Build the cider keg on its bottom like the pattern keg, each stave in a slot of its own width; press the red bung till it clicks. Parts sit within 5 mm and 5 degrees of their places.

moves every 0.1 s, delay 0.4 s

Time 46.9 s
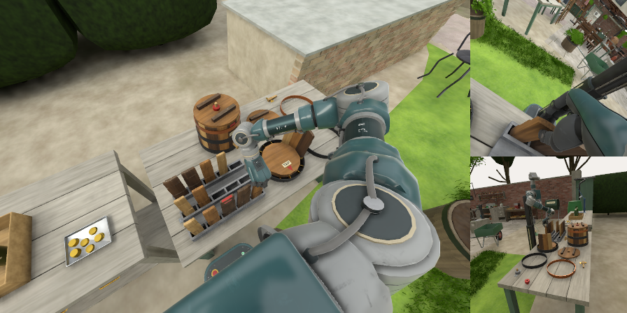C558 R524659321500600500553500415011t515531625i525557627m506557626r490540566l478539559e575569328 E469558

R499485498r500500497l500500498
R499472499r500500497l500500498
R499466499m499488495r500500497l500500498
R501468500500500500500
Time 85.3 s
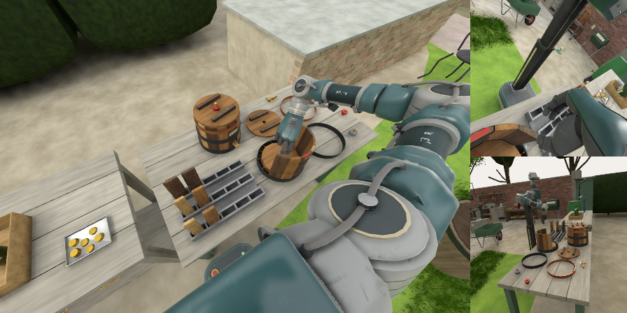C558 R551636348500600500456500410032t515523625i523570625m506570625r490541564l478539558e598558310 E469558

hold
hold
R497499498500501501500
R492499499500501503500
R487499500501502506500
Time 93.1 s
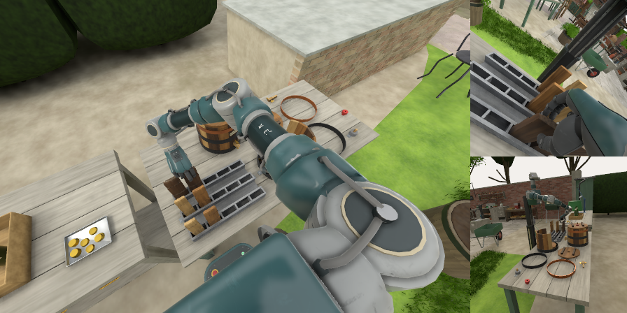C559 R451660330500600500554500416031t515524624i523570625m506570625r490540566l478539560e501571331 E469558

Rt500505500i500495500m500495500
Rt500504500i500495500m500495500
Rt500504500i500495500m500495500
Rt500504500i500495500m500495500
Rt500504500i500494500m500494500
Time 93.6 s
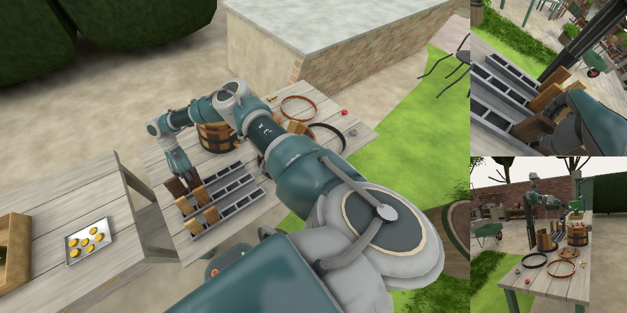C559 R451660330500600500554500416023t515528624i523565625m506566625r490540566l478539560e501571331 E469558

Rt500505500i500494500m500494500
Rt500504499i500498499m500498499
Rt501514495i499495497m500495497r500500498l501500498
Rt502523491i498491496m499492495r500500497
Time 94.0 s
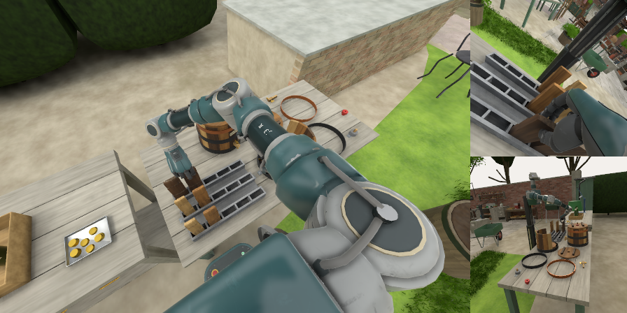C559 R451660330500600500554500416014t515532624i524561626m506561626r490540566l478539560e501571331 E469558

Rt503525490i498489495m499489494l501501497
R500492498i498488496m499488494r500500497
R500478498i498487495r500500497l501500497
R500467499l500500498
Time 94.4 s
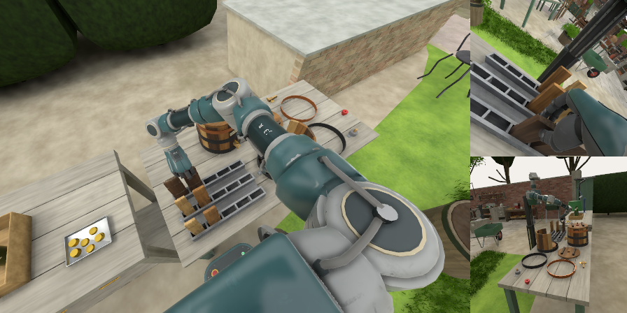C559 R451660330500600500554500416011t515533624i524559625m507559626r490540565l479539559e501571331 E469558

R500466499r500500497l500500498e506479506
R502471499500502500500l500500498e506482506
R507476500500505500500e512486507
R516484502500513500500r500501497l500501498e526489509
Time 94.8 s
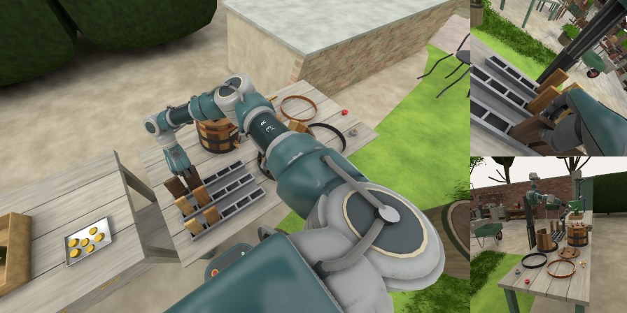C559 R451654330500600500554500416010t515534624i525558625m506559625r490540561l479539555e503569332 E469558

R526491505500523500500e541492511
R531498507500531500500e549498511
R531499509500536500500e554499508
R528499510500538500500r499501499l500501499e554498504
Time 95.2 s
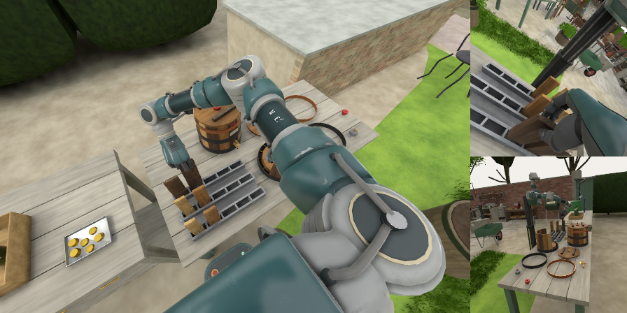C559 R452644330500600500551500414010t515534624i525558625m506559625r490540559l479540553e507561335 E469558

R526499512500539500500e554496500
R525500515500539500500e552499497
R525499518500539501500e551498494
R525499521500539501500e549497491
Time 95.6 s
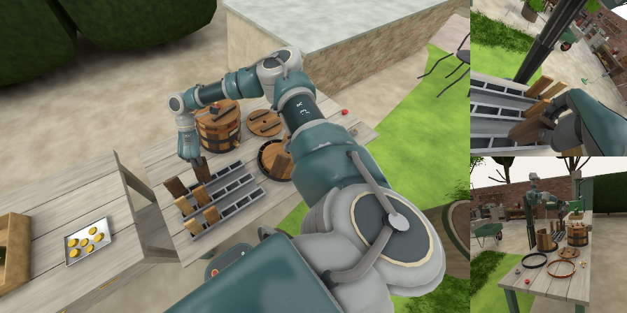C559 R463642334500600500513500401010t515534624i525558625m506559625r490541557l479541552e526558340 E469558

R526499523500539500500e545496489
R527499526500539500500e542496487
R529498529500539500500e542496484
R532499531501538500500e539496483
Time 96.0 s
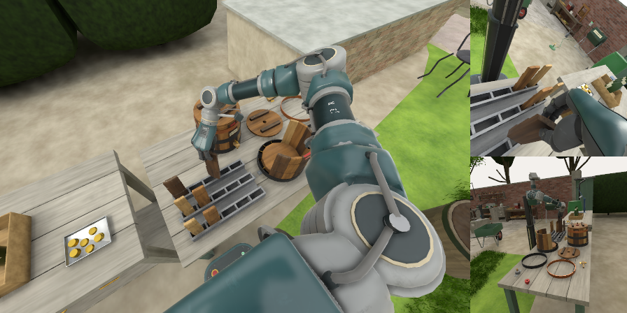C559 R474642341500600500458500409010t515534624i525558625m506559625r490542556l478542551e548557339 E469558

R535500532501538500500e535496483
R536499533500538500500e531496483
R537498535500538500500e527495484
R537498534501536500500e524498484
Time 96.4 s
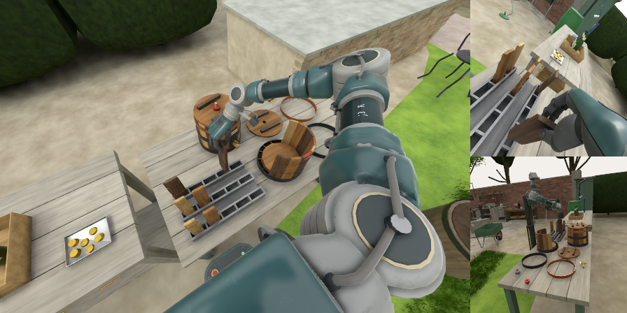C559 R487642354500600499412500453010t515534624i525558625m506559625r490542556l478542551e566555333 E469558

R537498533501535500500e521500485
R539498532501535500500e519502485
R543498534501536500500e516501487
R546498534501537500500e514501488
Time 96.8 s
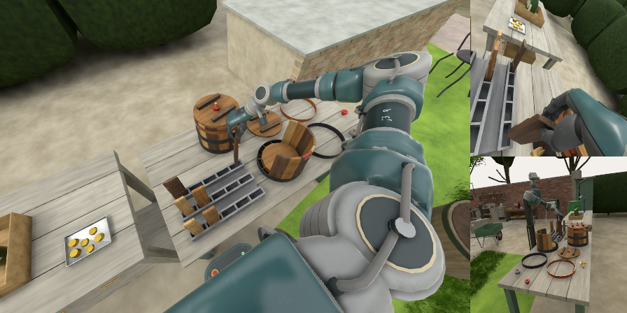C559 R502642369500600499400500506010t515534624i525558625m506559625r490542556l478542551e580553326 E469558

R548498534500537500500e511501489
R549499532500537500500e508503492
R550501529501536500500
R547504524501533500500
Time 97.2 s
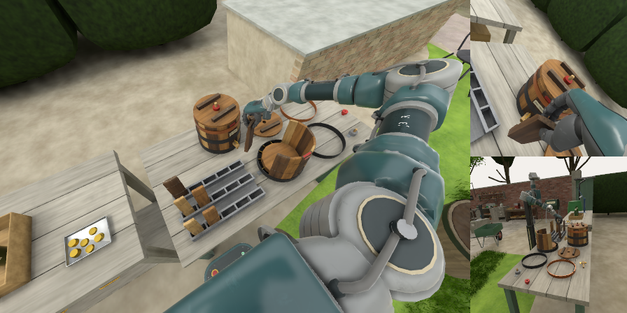C559 R519642384499600500416499554010t515534624i525558625m506559625r490542556l478542551e588553320 E469558

R542509519501528500500t504523491i496487495r500501500
R535513514500524499500
R528512510500519499500
R521509507501515500500
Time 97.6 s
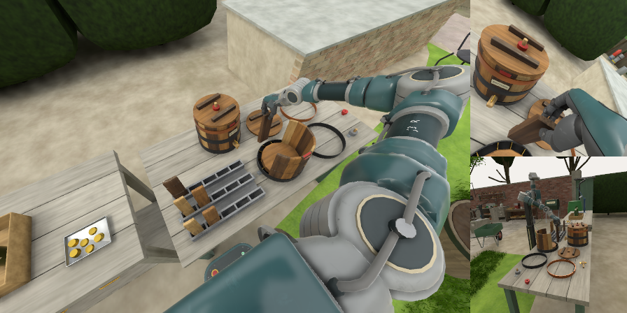C559 R537642396499600500449499586010t515534624i525558625m506559625r490542556l478542551e592554316 E469558

R516507504501511500500
R510504501500507499500
R504500500500504499500
hold
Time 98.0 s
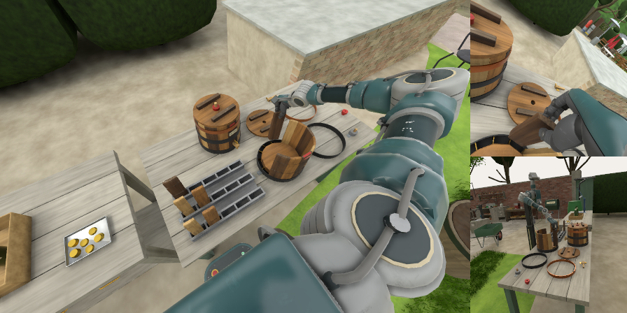C559 R553647404499600501482499598010t516534624i523559625m506558625r490543556l478542551e591555317 E469558

R499499498
R499499497
hold
R501500495500497501500
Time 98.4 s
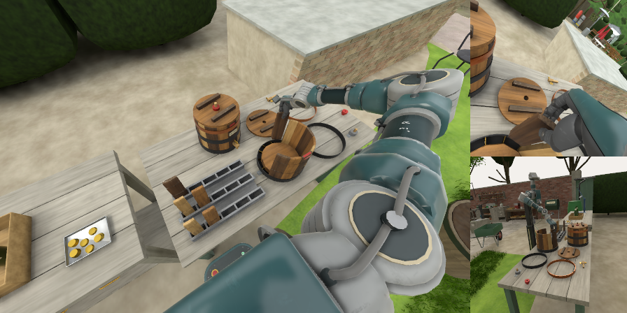C559 R558650406500600501493499600010t516534624i523559625m506558625r490543556l478542551e591556317 E469558

R505503492500493502500
R508506488500492502500t502523491m499490495
R506508486
R501510489
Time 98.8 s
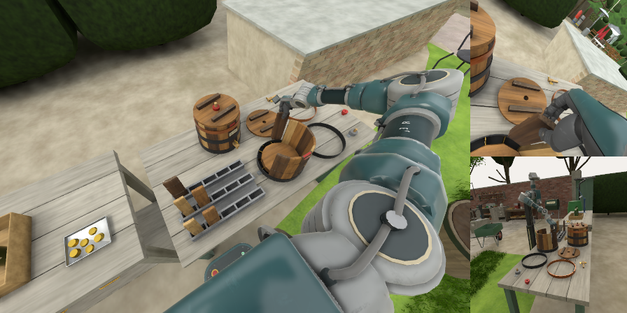C559 R558650406500600501493499600010t516534624i523559625m506558625r490543556l478542551e591556317 E469558

R498512495
R497513500
R497514500
R498510498
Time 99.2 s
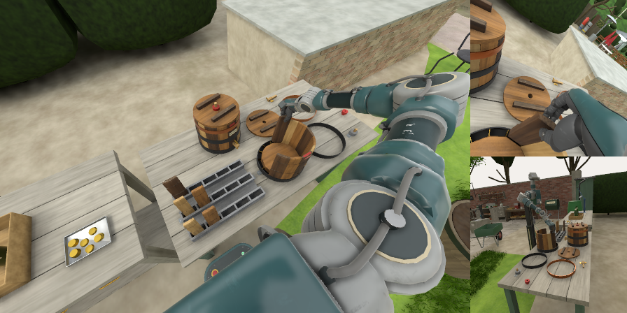C559 R560653402497600501485499599010t516534624i523559625m506558625r490543556l478542551e593556315 E469558

R498504497
hold
hold
Rt501523491i499487495
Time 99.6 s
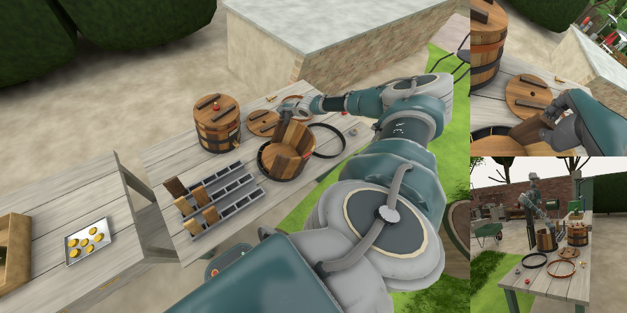C559 R560658402497600501485499599010t516534624i523559625m505558625r490543556l478542551e590559317 E469558

Rt500512496i500493498m500495498
Rt501500500i499500500m500499500
R499499497t500499500i499501500m500501500
R499498497t500499500i499502500m500502500
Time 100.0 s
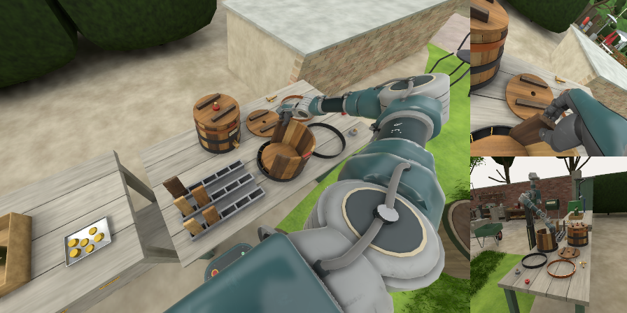C559 R560659402497600501485499599010t515534624i523559625m505558625r490543556l478542551e590559318 E469558

R499497498t500499500i500502500m500503500
R499496498t500498500i500503500m500503500
R499488497t500492500i500508500m500508500r500499502l501498502
R497474496500499500500i501508500m500508500r500498506l501497503
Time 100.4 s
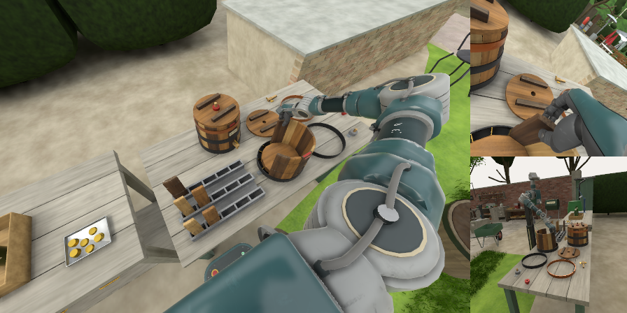C559 R560659402497600501485499599013t515532624i523560626m505559625r490543556l478542551e590559318 E469558

R484470491500493500500r500499505l500498505
R463478483500482499500m501503500r500499503
R446489476500474499500r500500502l500500502
R440496472500471500500r500500502l501500502
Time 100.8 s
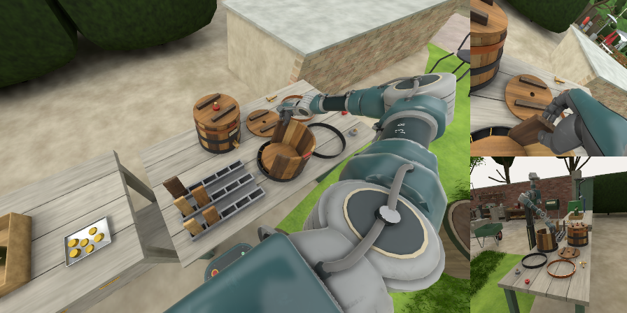C559 R560656402497600501485499599023t515527624i523566626m506565625r490542557l479540552e591558317 E469558

R440499468500470500500r500500502
R442500465500469500500r500500502l501500502
R443498461499469500500r500500502l500500502
R445496459499468500500r500500502e489501510
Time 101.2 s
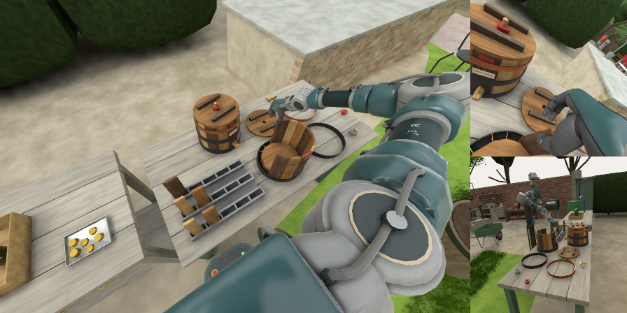C558 R547648397498600501464499593031t515524624i523570626m506570625r490541562l478539556e594556315 E469558

R447496457500467500500e488500511
R449501455500467500500r500499501
R451503453500466500500
R454502451500465500500
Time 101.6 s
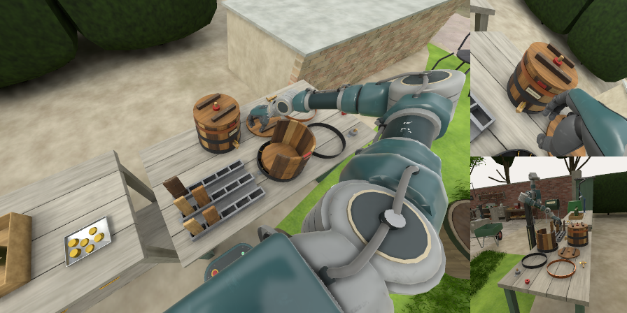C559 R521648381499600499424500565032t515523624i524570626m506570625r490541565l479539559e591556317 E469558

R456500449500463500500
R459499446500461500500e475507516
R462499445500459500500
R466500446500458500500
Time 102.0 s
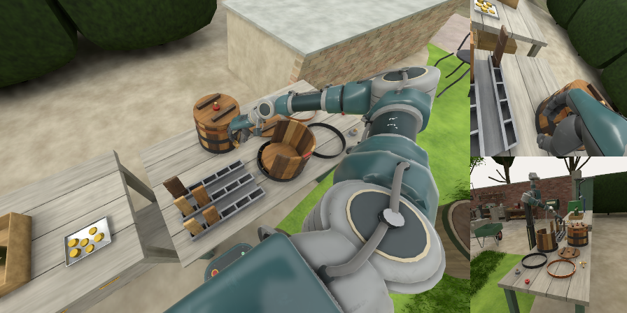C559 R500648363499600499402500522032t515523624i524570626m506570625r490540566l478539559e585558322 E469558

R470500447500457500500
R475500451500457500500e463509515
R479499456500457500500e457507515
R482500461500457500500e455507513
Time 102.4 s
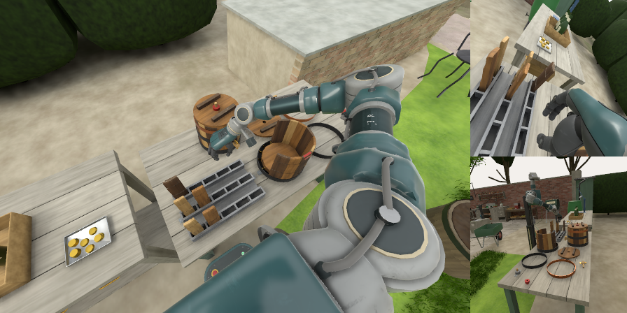C559 R484648341500600499406500465032t515523624i524570626m506570625r490540566l478539559e575561329 E469558

R484500467500456500500e455508510
R486499472500456500500e452506508
R486500479500457500500e449503506
R486500484500457500500
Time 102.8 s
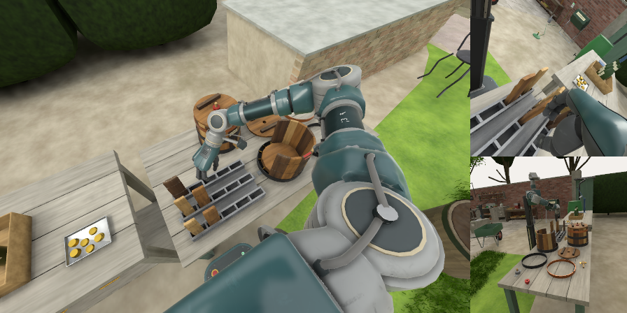C559 R474648322501600499444500417032t515523624i524570626m506570625r490540566l478539559e559565335 E469558

R485503490500458500500
R485510495500460500500
R488520498500470500500e459510493
R494529499500484500500
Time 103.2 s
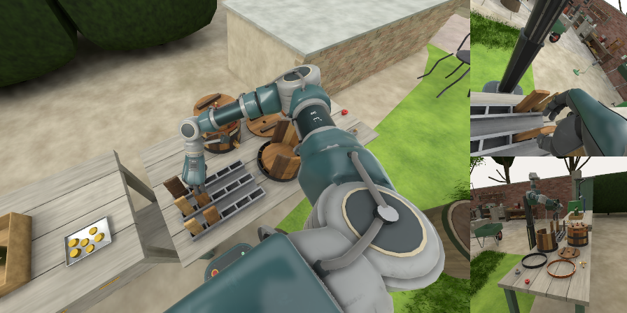C559 R469648312500600500504500400032t515523624i524570626m506570625r490540566l478539559e539567339 E469558

R499526499
R501514499
hold
hold
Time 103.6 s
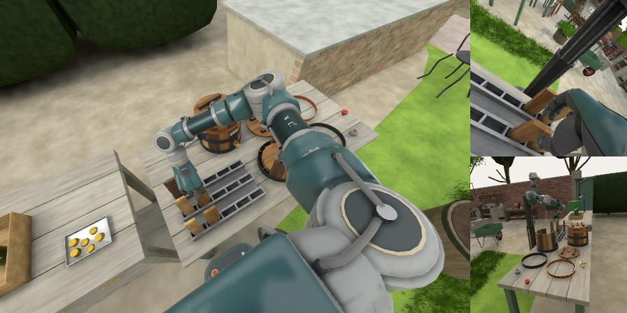C558 R464654310500600499552499414032t515523624i524570626m506570625r490540566l478539559e521570337 E469558

hold
Rt500505500i500494500m500495500
hold
R500500498t500505500i500494500m500495500
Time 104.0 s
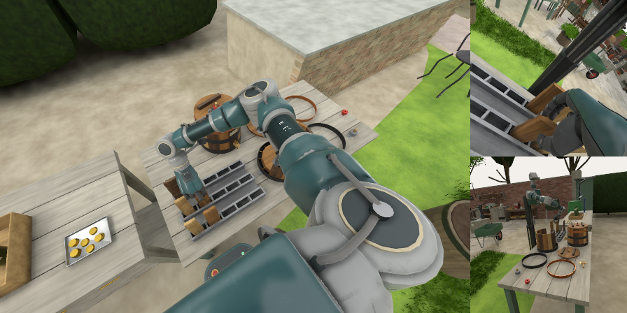C559 R463660310500600499553499415032t515523624i524570626m506570625r490540566l478539559e517574336 E469558

Rt500504500i500494500m500495500
Rt500504500i500494500m500495500
Rt500504500i500494500m500495500
Rt499504500i500493500m500494500
Rt499504500m500494500
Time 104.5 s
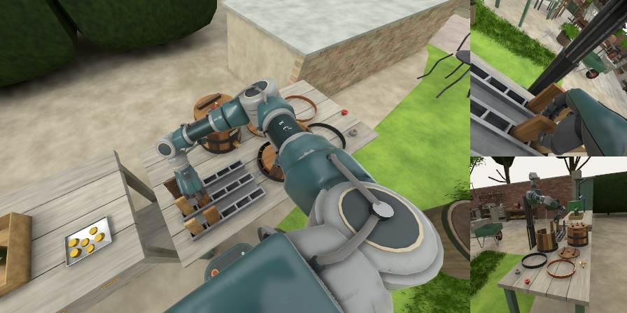C559 R463660310500600499553500415021t515528624i524564626m506565625r490540566l478539559e518574336 E469558

Rt500499500i500499499m500497500
Rt501510497i499495498m499497498r500500499
Rt503520493i498491496m499493496r500500497l501501498
Rt503527490i497487495m499490494
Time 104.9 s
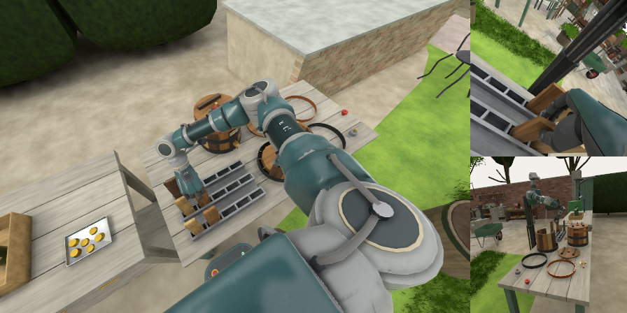C558 R463660310500600499553500415012t515531625i524557627m507559626r490540566l478539559e518574336 E469558

R500491499r500500497l501501497
R499477499i497487495m500489495r500500497
R499464499l500500498e506480506
R501459499501502500500i498486495r500500497l500500498e508475507
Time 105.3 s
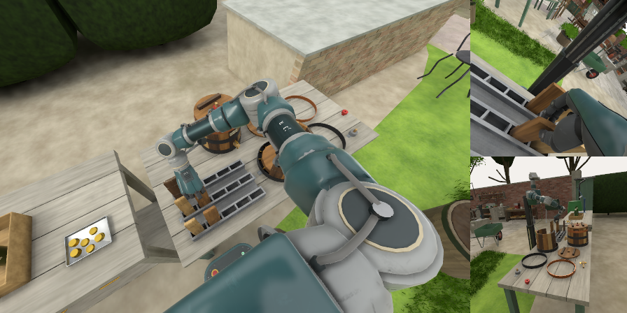C559 R463660310500600499553500415009t515532624i524556626m506557625r490540564l479539558e518574336 E469558

R506465502501510499500
R515480508500524499500m498489494r500501497l500501498
R522492514499534500500
R525498519500539500500i496488495r500501498l500501498e556496500
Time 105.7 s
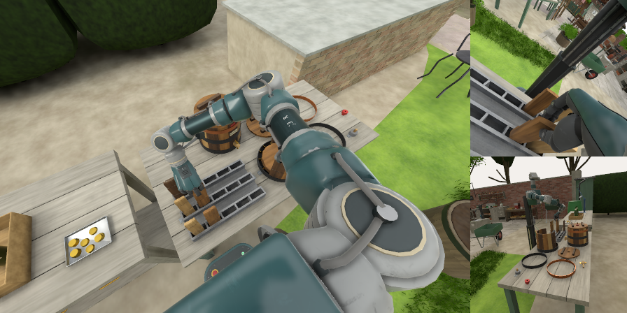C559 R463649310500600500553500415009t515533624i523556626m507557625r490540561l479540555e519570337 E469558

R524499521500540500500e555496496
R523500524500540500500t504525490r500501498l500501498e555497492
R522500527500540500500e552498489
R523499531500540500500e548495487
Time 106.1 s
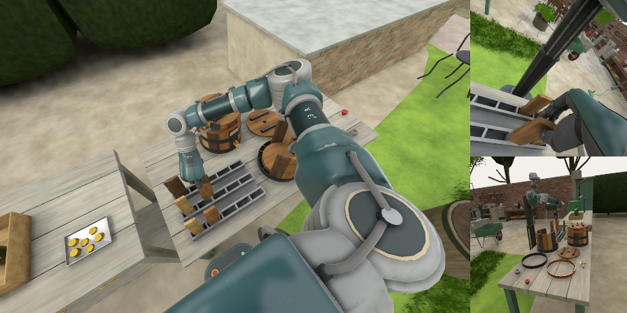C558 R469642314500600500526500403009t514533624i525555626m506557625r490541558l478541553e534564340 E469558

R524499534500540500500i497487494r499502499
R526499537500539500500
R528500540501539500500
R529499543501540500500
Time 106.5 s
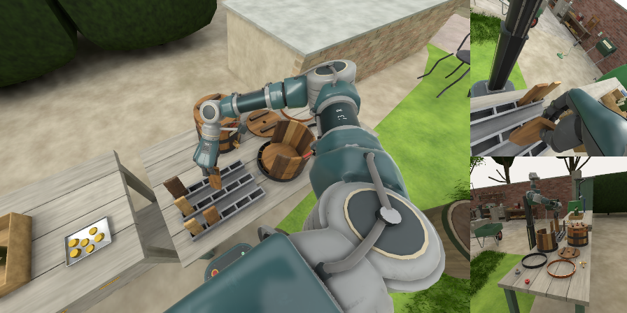C559 R479642326501600499461500408009t514533624i524556626m506557625r490542556l478542551e555563337 E469558

R531499544501540500500e532494481
R534499546500540500500e528491482
R537499547501539500500
R539498547501538500500
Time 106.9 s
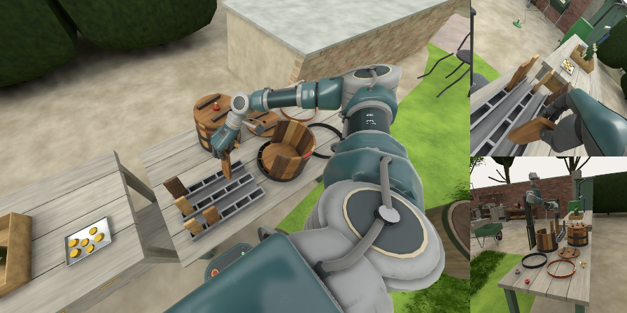C559 R490642343500600499417500444009t514533624i524556626m506557625r490543556l478542551e573561330 E469558

R541499545501537500500
R542499544501536500500
R543500542501535500500
R544500540500534500500e507495494
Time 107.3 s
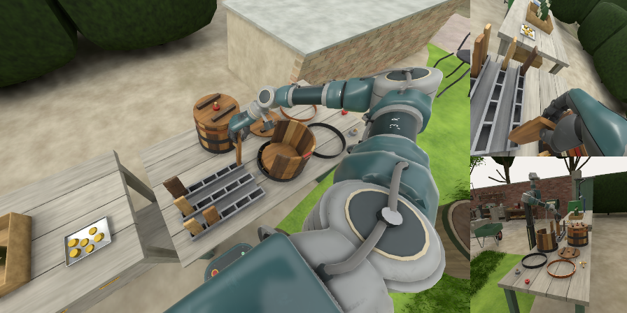C559 R505642363500600499400500498008t514533624i524556626m506557625r490543556l478542551e585558322 E469558

R542504535500531500500e502496499
R537509530501527500500
R531513523501522499500
R526512517501518499500
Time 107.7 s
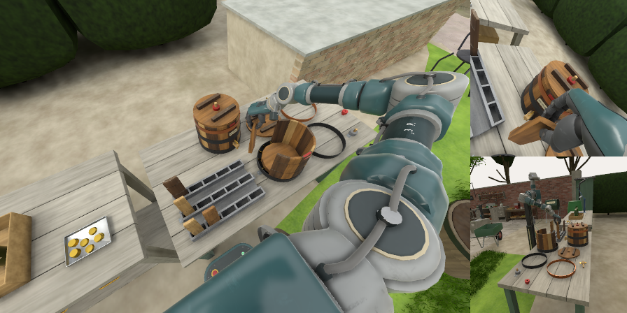C559 R520642380499600499410499543008t514533624i524556626m506557625r490543556l478542551e591557317 E469558

R520510512501514500500t505524491i497486495
R514507508500510500500
R508503505500506499500
R503500501
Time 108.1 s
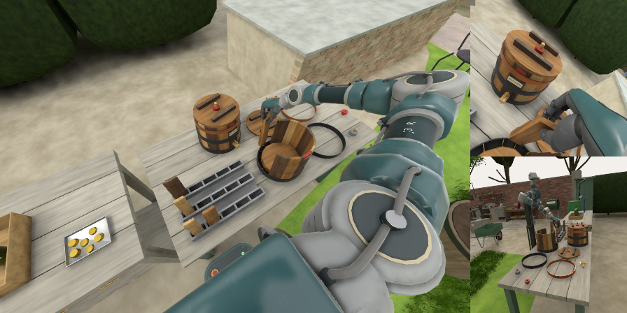C559 R538647395498600500436499577008t514533624i524556626m506557625r490543556l478542551e592556316 E469558

R499499498501501500500
R499498497
hold
R502499498
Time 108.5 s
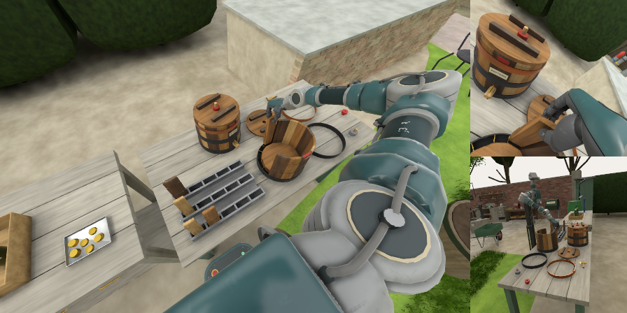C559 R544650399498600500446499584009t515533624i523556626m506557625r490543556l478542551e590557317 E469558

R507502500500501503500
R510505498501502504500
R510508494501501502500
R505509492
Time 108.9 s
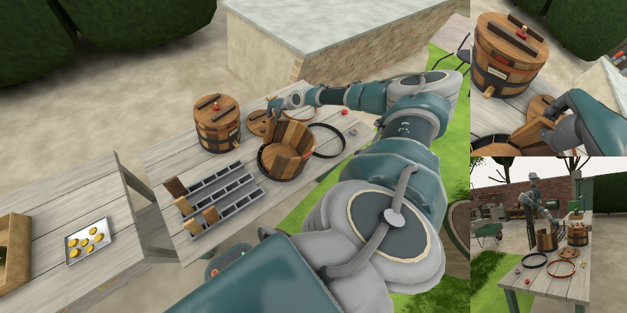C559 R544650399498600500447499585009t515533624i523556626m506557625r490543556l478542551e591557317 E469558

R500511496
R496513499
R496514499
R497509498
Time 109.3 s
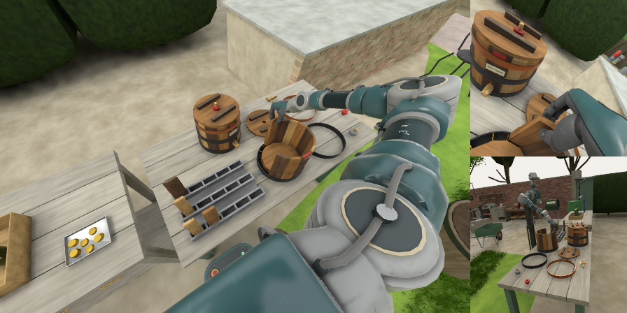C559 R548653398495600501448496585009t515533624i523556626m506557625r490543556l478542551e592558316 E469558

R499503497
hold
Rt503524491i497485494m500490495
hold
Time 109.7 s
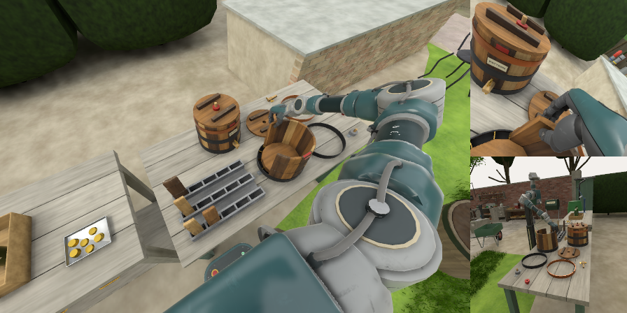C559 R547659398495600501448496585009t516533624i523556626m506557625r490543556l478542551e590561318 E469558

hold
hold
hold
Rt502519493i498488495m499492496
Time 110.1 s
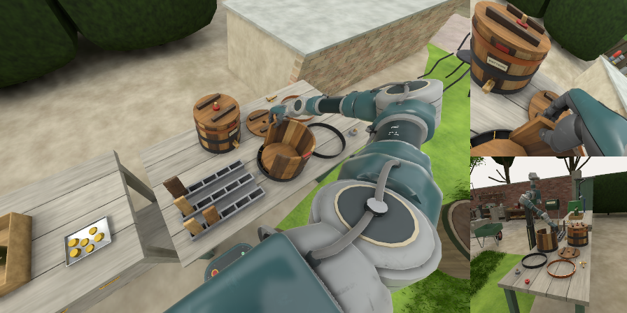C558 R547659399494600501448496585009t515533624i523556626m506557625r490543556l478542551e589562318 E469558

Rt501508498i499495499m500497499
R498499497t500499500i500501500m500501500
R498498497t500499500i500501500m500501500
R498497497t500498500i500502500m500502500
R498493497t500498500i500502500m500502500
R497480496t500496500i499506500m500505500r500499501l500500501
R493468494500498500500t500491500i500512499m500510500r500498504l501498503
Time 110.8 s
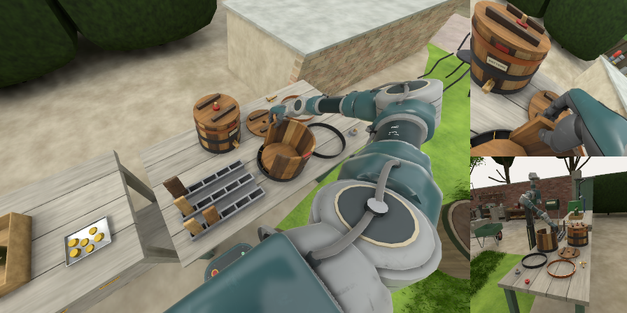C559 R547659399495600501448496585011t515532624i523558627m507558625r490543556l478542551e589562318 E469558

R476470484500489500500t500494500i500510499l501497504e507488495
R456482471500480499500r500499506l500499503
R444492464500475499500m499502500l500500502
R442497461499473499500l500500502
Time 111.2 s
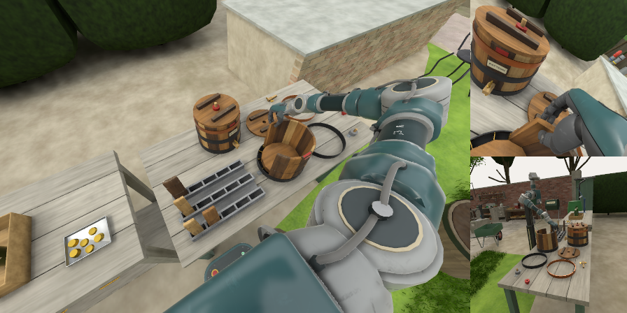C559 R547654398495600501448496585019t515528624i523562626m507562625r490543556l478542551e590560317 E469558

R445499458499472499500r500500502
R447498456500471500500r500500502l501500502
R448498454500471500500r500500502e487504511
R449500453500470500500r500500502l501500502e482503515
